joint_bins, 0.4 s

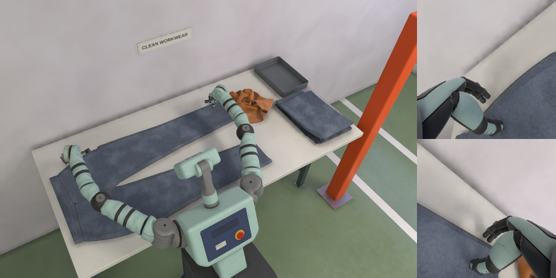R joints 117 60 -80 34 105 -73 41, 817 -415 24, 0 1 -100, 95 -30 0, 45, tips 13 11 104, 18 68 105, 4 68 105. L joints 112 65 -68 40 98 -78 45, 798 448 25, 0 0 -100, -94 -35 0, 46, tips 13 -10 105, 18 -68 106, 3 -68 105. Torso joints 41. Base. Camera -541 490 1554, 55 -36 -75, -52 -85 3

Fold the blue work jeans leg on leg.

126 129 128 129 127 130 128 142 128 128 128 128 128 128 128 128 128 126 129 128 130 127 129 129 146 128 128 128 128 128 128 128 128 128 128 128 128 128
